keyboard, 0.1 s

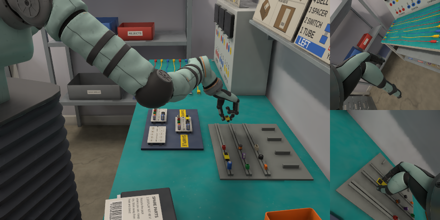R 205 445 894, 3 100 0, 100 -3 -3, 5, tips 13 26 105, 13 49 105, 5 37 61. L -360 255 1283, 0 100 0, -38 0 -92, 81, tips 13 10 103, 18 -89 104, 3 -89 105. Base. Camera 511, -1 42 91, 100 2 0

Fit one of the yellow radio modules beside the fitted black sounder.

R> a19 r1 w15 x2
